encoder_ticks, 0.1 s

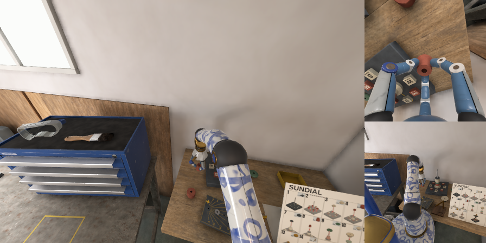R joints -22 47 -2 76 2 57 -15, 589 193 87, 0 -1 -100, 83 56 0, 28, tips 0 -23 146, 18 10 146, -19 11 146. Torso joints 574. Base. Camera 27 172 771, 82 19 -53, 23 -97 0
1802,2587,2022,2913,2066,2693,1882,28,0,-23,146,18,10,146,-19,11,146,574,0,0,2048

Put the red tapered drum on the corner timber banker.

1794,2619,2029,2921,2061,2653,1876,13,0,-7,139,-2,-1,135,1,-4,134,575,0,0,2048
